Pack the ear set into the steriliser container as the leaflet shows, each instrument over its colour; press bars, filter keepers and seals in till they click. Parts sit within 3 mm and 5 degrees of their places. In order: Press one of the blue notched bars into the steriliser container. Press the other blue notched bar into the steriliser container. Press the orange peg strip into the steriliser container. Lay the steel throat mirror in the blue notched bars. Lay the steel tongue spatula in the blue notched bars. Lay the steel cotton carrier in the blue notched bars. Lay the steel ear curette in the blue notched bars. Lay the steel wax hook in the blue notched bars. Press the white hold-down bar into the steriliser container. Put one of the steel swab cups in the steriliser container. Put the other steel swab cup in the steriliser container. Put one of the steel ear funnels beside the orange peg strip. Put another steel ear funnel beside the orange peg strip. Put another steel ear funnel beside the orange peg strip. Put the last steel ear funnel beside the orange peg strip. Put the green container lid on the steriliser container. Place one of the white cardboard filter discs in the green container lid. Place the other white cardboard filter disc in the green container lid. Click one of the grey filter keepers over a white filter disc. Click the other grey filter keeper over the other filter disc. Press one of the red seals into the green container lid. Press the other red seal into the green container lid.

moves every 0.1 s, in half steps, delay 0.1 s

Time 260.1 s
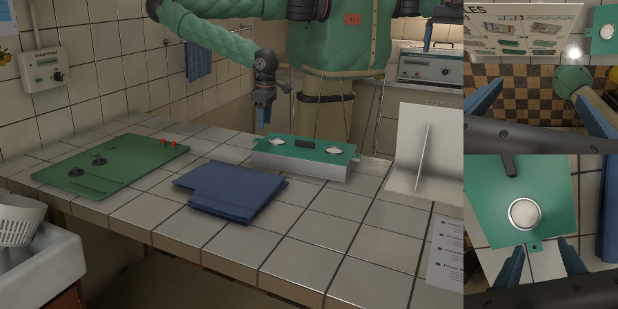C523 R529617579500600500458500409050e438524655 L661552548500600500426500567110e775513599

R369498492e489492582
R372498491e493498571
R369496492
R369498492
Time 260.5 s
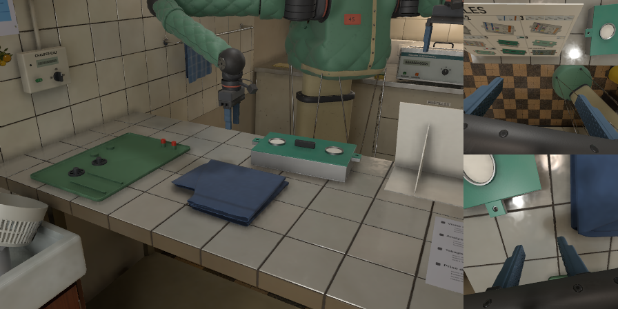C523 R500617577501600500458501409050e435522676 L661552548500600500426500567110e775514599

R369498493499500502500e501496543
R371498493e502500528
R369500492e501500521
R369502492e501500507
